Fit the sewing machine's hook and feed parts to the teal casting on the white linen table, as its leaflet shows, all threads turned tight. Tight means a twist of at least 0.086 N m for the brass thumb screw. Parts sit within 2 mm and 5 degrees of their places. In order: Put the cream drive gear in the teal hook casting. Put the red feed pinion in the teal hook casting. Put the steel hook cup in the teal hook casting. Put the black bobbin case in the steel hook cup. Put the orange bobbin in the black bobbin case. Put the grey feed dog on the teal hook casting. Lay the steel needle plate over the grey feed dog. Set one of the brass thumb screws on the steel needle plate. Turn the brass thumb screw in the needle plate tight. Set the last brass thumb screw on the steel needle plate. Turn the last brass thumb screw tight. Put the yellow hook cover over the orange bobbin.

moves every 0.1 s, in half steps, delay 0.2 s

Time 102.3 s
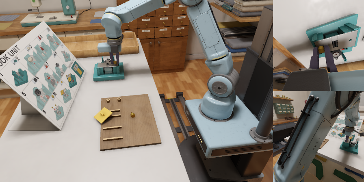C535 R469613473500600500402500518015e547537470

R498498496500606500500
R496498496500608500500
R496498498502608500500
R496498498502604500500
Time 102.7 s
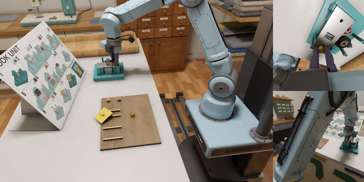C535 R468613472500600499444500583015e546536465

R496498500500604500500
R496498500500606500500
R496498502500606500500
R496498504500604500500e494502490
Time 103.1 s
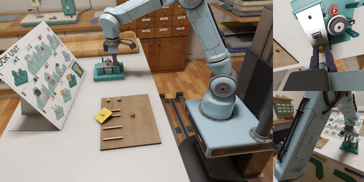C535 R467613472500600500520500598015e544536461

R496498504500606500500
R498498506500604500500
R498498506500606500500
R500498506500608500500
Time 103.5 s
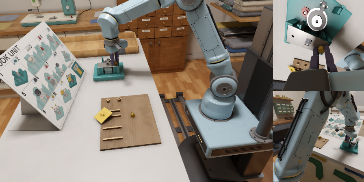C535 R466613473500600500584500554015e543537458

R500498506500608500500
R502498506500610500500
R504498506500608500500
R504498506500608500500
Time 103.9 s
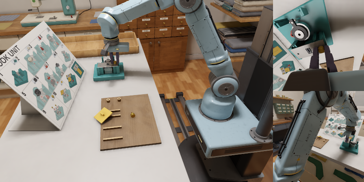C535 R465613474500600500597500474015e541537454

R506498504500610500500
R506498504500608500500
R508498502500606500500
R508498500500606500500e502498484
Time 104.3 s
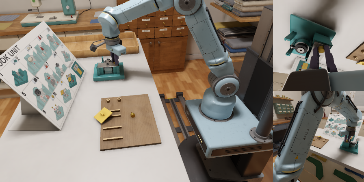C535 R466613475500600500546500411015e541537449

R506498500500598500500e502500486
R506498500500572500500
R504498500500544500510
R504498504500520500509
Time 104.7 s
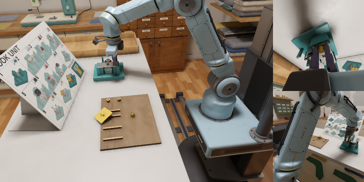C535 R468613475500600500472500404015e541537446

R504500506
hold
hold
hold
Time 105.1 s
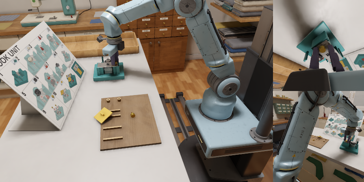C535 R469613476500600500459500409024e541537446

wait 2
R496500500500482500500
R494500502500458500500
R492500502500430500500
R492498500500406500500
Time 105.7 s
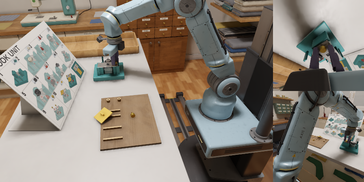C535 R468613476500600500469500405024e541537447

R490498498500396500500
R490500496500392500500
R490502494500390500500
R492500494500390500500
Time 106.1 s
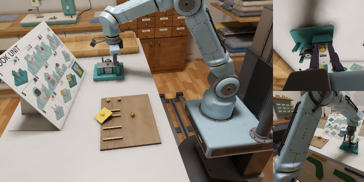C535 R466613476500600500539500408024e540538451

R494500492500392500500
R496500490500392500500
R498500488500390500500
R500500490500392500500e507498522
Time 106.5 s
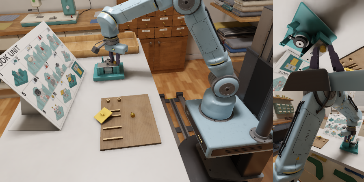C535 R465613475500600500594500467024e541538455

R502500490500392498500e507498522
R506500492500392500500e508498518
R506500492500394500500e510496516
R508500494500394500500e510496516
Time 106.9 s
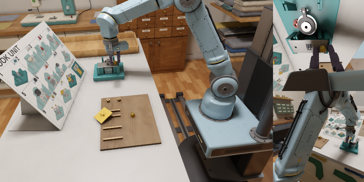C535 R465613472500600500588500548024e542537459

R508500494500396500500e510496516
R510500496502398500500
R510500498500396500500
R510500502500396500500
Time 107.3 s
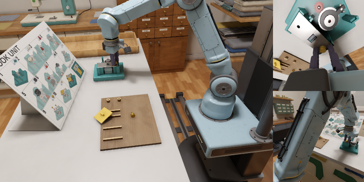C535 R466613471500600500526500597024e544536462

R510500504500396500500
R510500504500396500500
R508500506500396498500
R506500508500396498500
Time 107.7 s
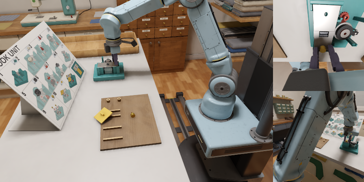C535 R469613471500600500449500586024e547536466

R502500508500398500500
R500500510500398500500e505506528
R498500508500410500500
R498500508498434500500
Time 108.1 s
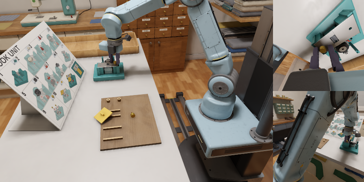C535 R470613473500600500403500524024e548537471

R498500502498460500484
R498500500500482500500
R500500500
hold
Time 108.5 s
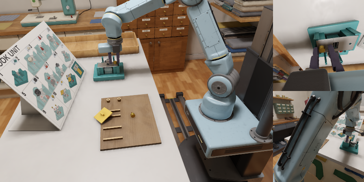C535 R469613474500600500402500480018e548537474

hold
hold
hold
hold
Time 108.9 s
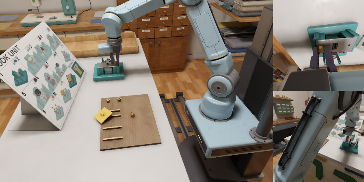C535 R469613474500600500402500480014e548537473

R502500500500520498500
R502500498500542500500
R500500496500568500500
R500500494500590500500
R498500494500600500500
